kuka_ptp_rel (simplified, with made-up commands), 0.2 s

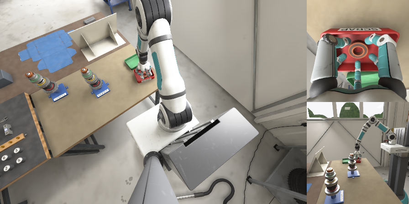R joints 12 43 109 0 28 -36, 545 -105 833, 0 0 -100, 92 40 0, 67, tips 0 -41 146, 40 -13 147, 24 34 146, -25 34 147, -40 -13 146. Torso joints 723. Base. Camera -8 155 1645, 32 -21 -92, -53 -85 0

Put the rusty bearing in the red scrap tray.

PTP_REL {A1 -0.06, A2 -3.65, A3 0.92, A4 0.00, A5 2.73, A6 0.06}
GRIP(82.2)
SET_thumb({thumb_x 0.0, thumb_y -7.4, thumb_z 0.2})
SET_index({index_x 6.9, index_y -1.2, index_z -0.7})
SET_middle({middle_x 4.1, middle_y 5.2, middle_z 0.1})
SET_ring({ring_x -3.8, ring_y 5.1, ring_z -0.2})
SET_little({little_x -7.2, little_y -2.1, little_z 0.1})
